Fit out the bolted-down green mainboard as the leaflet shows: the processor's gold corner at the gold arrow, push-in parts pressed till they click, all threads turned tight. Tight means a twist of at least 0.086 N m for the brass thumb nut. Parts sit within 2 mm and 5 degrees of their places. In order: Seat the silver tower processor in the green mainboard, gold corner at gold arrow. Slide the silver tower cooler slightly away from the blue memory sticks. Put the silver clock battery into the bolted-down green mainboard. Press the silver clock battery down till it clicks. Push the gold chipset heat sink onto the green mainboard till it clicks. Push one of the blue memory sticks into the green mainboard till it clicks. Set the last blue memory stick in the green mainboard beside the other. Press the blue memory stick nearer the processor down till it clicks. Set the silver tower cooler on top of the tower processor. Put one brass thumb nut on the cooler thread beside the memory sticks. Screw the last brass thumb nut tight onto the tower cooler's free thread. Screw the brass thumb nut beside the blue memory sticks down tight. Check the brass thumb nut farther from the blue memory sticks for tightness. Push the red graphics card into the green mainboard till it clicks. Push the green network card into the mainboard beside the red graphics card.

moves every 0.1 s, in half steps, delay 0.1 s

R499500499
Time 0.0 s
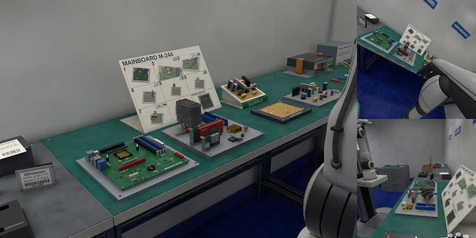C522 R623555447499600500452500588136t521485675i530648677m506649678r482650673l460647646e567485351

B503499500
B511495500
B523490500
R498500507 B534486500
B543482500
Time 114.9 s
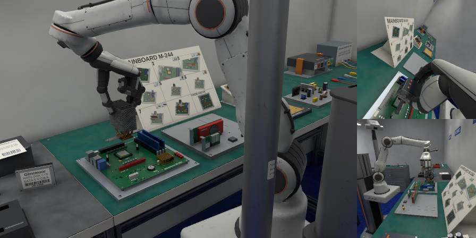C522 R453594502500600501578499562042t522535676i533599678m509599678r485560580l469559572e523517433

R498542491
R503528497
R503510500
hold
hold
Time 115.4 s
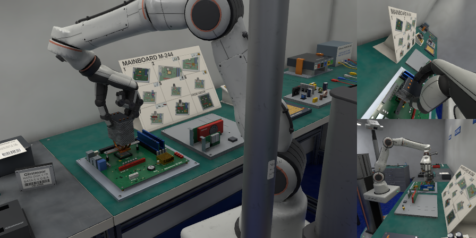C522 R453601501500600500578500562042t522535676i533599678m509599678r485560580l469559572e522517433

hold
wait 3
R503502500
R503508500501500499500
R501510499
R501508499
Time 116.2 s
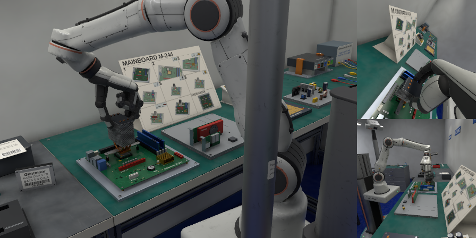C522 R452603502501600501578499562042t522535676i533599678m509599678r485560580l469559572e521518434

R503508500
R503508500
hold
hold
R504500499
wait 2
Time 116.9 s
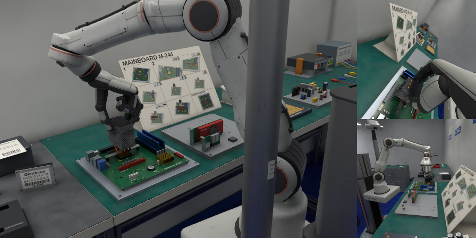C522 R453605502500600501578499562042t522535676i533599678m509599678r486560579l469559572e521518434

Rt501518496i499490498m500491497r500501499
R501498499t500506499i500497499m500497499
Rt500499500i500501500m500501500r500499500
R503494500t500499500i500501500m500501500r500499500
R503478500t500498500i500502500m500502500
R506458500t500498500i500502500m500502500
R521442502t500494500i500505500m500505500r500500502l500499502
R542442508r500497504
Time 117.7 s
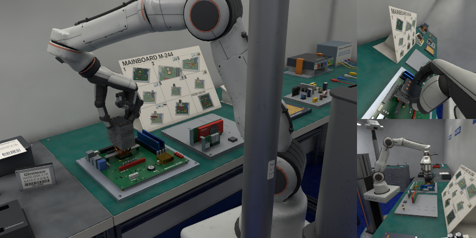C522 R453599502500600501578499562049t521532677i534602678m509602678r486559580l469559572e523517433

R569458513r500498508l501497507
R590480518l501498504
R590492518r500500504l502497505
R583498516r500500503l501498504
R558514510r500500503
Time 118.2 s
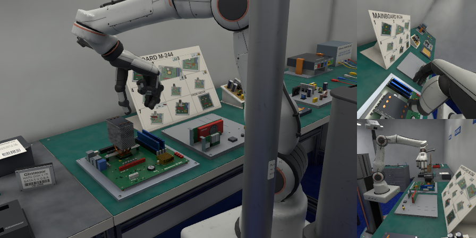C522 R473592506500600500578500563058t521527677i534606678m509606678r486557588l470555580e539512428

R536530507501502499500r500500503l500500502
R517524504r500500503l500501502
Rr500500503
R501498499l500501502
hold
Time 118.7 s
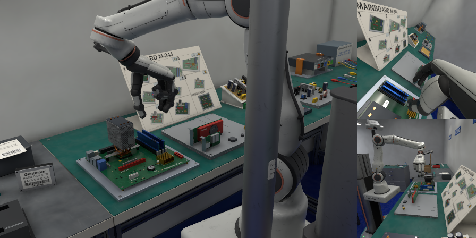C522 R479596508500600501578499562058t521527677i534606678m509606678r486557593l469555584e541511427

Ri500501500
Rt500496501i499507502m499494497
Rt500483502i496520503m498476482l501500500
Rt500469501i492531501m499459454
Rt500467498i490529497m501466442
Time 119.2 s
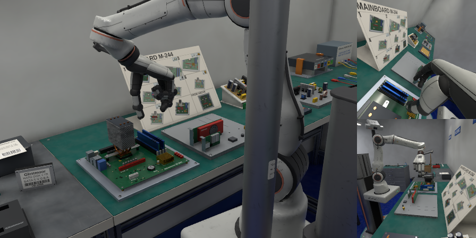C522 R479596507500600501579499562072t521509679i529628681m507578655r486557594l470556584e541511427

Rt500475496i492521495m502484452
Rm501497481
Rm500499492
Rm500500496
Rt500508502i500497501
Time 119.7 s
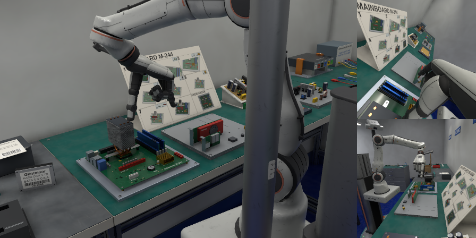C522 R479596507500600501579499562099t521484675i522649676m509561608r486557594l470556584e541511427

R508500500t500514502i500492502
R515504502501500501500t500516501i500489502m500500499
R520504504t500511500i500489501
R521504502503502503500t500509500i500489500
R524506502t500511500i500490500
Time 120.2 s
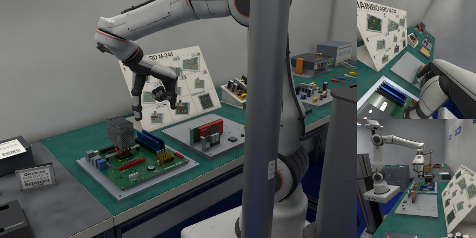C522 R483597508499600502579500561072t521503677i522633679m509562605r486557594l470556584e544511425

R525506504504502502500t500512500i500490500
R528508504504502502500t500510500i500490500
R531508504504502502500t500509500i500490500
R532508506503502503500t500509500i500490500
R534510504503502503500t500509500i500489500
